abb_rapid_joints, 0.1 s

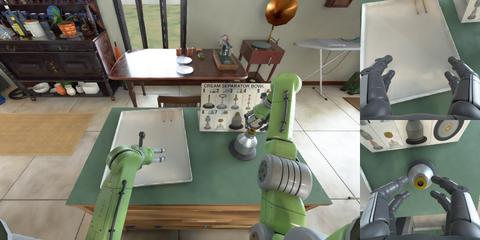R joints 20 14 80 22 56 -138 130, 587 -362 209, 15 1 -99, -10 -99 -3, 46, tips 19 -31 147, 18 31 147, -18 31 147, -18 -31 147. L joints -9 -66 90 88 25 -87 116, 478 137 149, 62 -9 -78, -14 -99 0, 116, tips 19 66 147, 18 -66 147, -18 -66 147, -18 66 146. Torso joints 766. Base. Camera 113 -1 735, 70 0 -72, 0 -100 0
T_ROB_R: MoveAbsJ [19.6,13.8,80.0,22.3,56.2,-138.0,130.3], vmax, fine, tool0;
T_ROB_R: g_MoveTo 45.9;
T_ROB_R: Set_thumb [18.6,-31.0,147.0];
T_ROB_R: Set_index [18.4,30.9,146.9];
T_ROB_R: Set_middle [-18.4,30.7,146.9];
T_ROB_R: Set_ring [-18.4,-30.5,146.8];
T_ROB_L: MoveAbsJ [-8.8,-65.9,90.0,87.8,25.3,-87.4,116.2], vmax, fine, tool0;
T_ROB_L: g_MoveTo 116.3;
T_ROB_L: Set_thumb [18.7,66.3,146.6];
T_ROB_L: Set_index [18.4,-66.0,147.1];
T_ROB_L: Set_middle [-18.4,-66.0,147.1];
T_ROB_L: Set_ring [-18.4,66.0,146.4];
Set_torso [766.4];
Set_base [0.0,0.0,0.0];

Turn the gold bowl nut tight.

T_ROB_R: MoveAbsJ [18.2,21.8,75.9,13.6,55.3,-141.2,136.4], vmax, fine, tool0;
T_ROB_R: g_MoveTo 46.1;
T_ROB_R: Set_index [18.4,31.3,147.0];
T_ROB_R: Set_middle [-18.4,31.2,147.2];
T_ROB_R: Set_ring [-18.4,-30.9,146.8];
T_ROB_L: MoveAbsJ [-8.7,-66.0,90.1,87.9,25.3,-87.4,116.2], vmax, fine, tool0;
T_ROB_L: g_MoveTo 116.5;
T_ROB_L: Set_thumb [18.8,66.2,146.7];
T_ROB_L: Set_index [18.4,-66.2,147.0];
T_ROB_L: Set_middle [-18.4,-66.2,147.1];
T_ROB_L: Set_ring [-18.4,66.0,147.2];
